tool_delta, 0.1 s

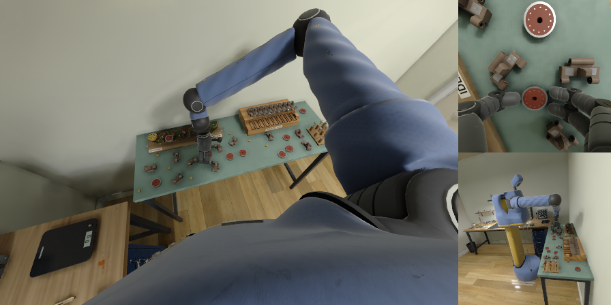R -118 728 451, 1 100 0, -9 0 -100, 47, tips 0 -35 158, 15 34 160, -15 34 160. Base. Head -16 57. Camera 1533, 0 84 54, 100 0 0

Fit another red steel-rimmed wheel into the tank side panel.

R500499505500500500493t500504500i500496500m500496500 B500500500
